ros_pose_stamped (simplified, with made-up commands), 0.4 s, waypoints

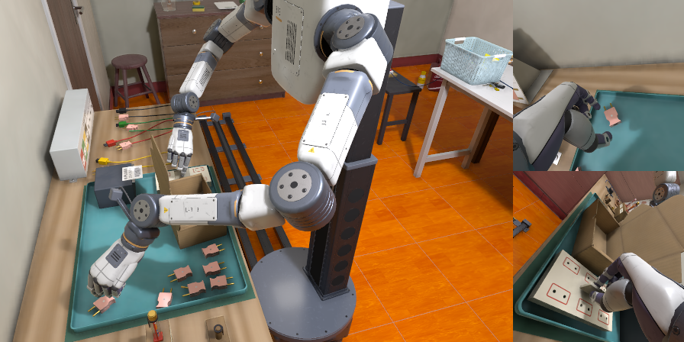R 404 -159 52, 25 8 -96, 17 98 12, 0, tips 15 38 124, 16 54 125, 6 44 73, -10 40 65, -22 40 58. L 648 242 77, 13 -23 -97, -86 -51 0, 29, tips 15 -16 124, 15 -77 126, 6 -44 75, -10 -40 66, -21 -39 60. Base. Camera 540 865 792, -29 -75 -59, -94 35 1
right_pose: {position: {x: 0.4038, y: -0.1589, z: 0.0525}, orientation: {x: 0.094, y: 0.987, z: 0.050, w: 0.123}}
right_gripper: {position: 0.0000}
right_thumb: {thumb_x: 0.0152, thumb_y: 0.0381, thumb_z: 0.1242}
right_index: {index_x: 0.0165, index_y: 0.0545, index_z: 0.1255}
right_middle: {middle_x: 0.0062, middle_y: 0.0437, middle_z: 0.0727}
right_ring: {ring_x: -0.0098, ring_y: 0.0400, ring_z: 0.0645}
right_little: {little_x: -0.0216, little_y: 0.0395, little_z: 0.0582}
left_pose: {position: {x: 0.6482, y: 0.2424, z: 0.0769}, orientation: {x: 0.862, y: -0.490, z: 0.113, w: 0.066}}
left_gripper: {position: 0.0289}
left_thumb: {thumb_x: 0.0151, thumb_y: -0.0164, thumb_z: 0.1241}
left_index: {index_x: 0.0150, index_y: -0.0770, index_z: 0.1257}
left_middle: {middle_x: 0.0059, middle_y: -0.0436, middle_z: 0.0747}
left_ring: {ring_x: -0.0097, ring_y: -0.0400, ring_z: 0.0658}
left_little: {little_x: -0.0213, little_y: -0.0393, little_z: 0.0600}
base: {forward: 0.0000, left: 0.0000, turn_left: 0.000}

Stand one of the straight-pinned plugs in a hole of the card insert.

right_pose: {position: {x: 0.4059, y: -0.1659, z: 0.0918}, orientation: {x: 0.110, y: 0.987, z: 0.043, w: 0.109}}
right_gripper: {position: 0.0005}
right_thumb: {thumb_x: 0.0165, thumb_y: 0.0521, thumb_z: 0.1191}
right_index: {index_x: 0.0191, index_y: 0.0411, index_z: 0.1201}
right_middle: {middle_x: 0.0062, middle_y: 0.0437, middle_z: 0.0688}
right_ring: {ring_x: -0.0098, ring_y: 0.0399, ring_z: 0.0606}
right_little: {little_x: -0.0205, little_y: 0.0398, little_z: 0.0544}
left_pose: {position: {x: 0.6552, y: 0.2423, z: 0.0718}, orientation: {x: 0.862, y: -0.490, z: 0.113, w: 0.066}}
left_thumb: {thumb_x: 0.0152, thumb_y: -0.0158, thumb_z: 0.1242}
left_index: {index_x: 0.0148, index_y: -0.0772, index_z: 0.1257}
left_middle: {middle_x: 0.0058, middle_y: -0.0437, middle_z: 0.0741}
left_ring: {ring_x: -0.0097, ring_y: -0.0400, ring_z: 0.0656}
left_little: {little_x: -0.0213, little_y: -0.0390, little_z: 0.0598}
base: {forward: -0.0001, left: -0.0002, turn_left: 0.000}
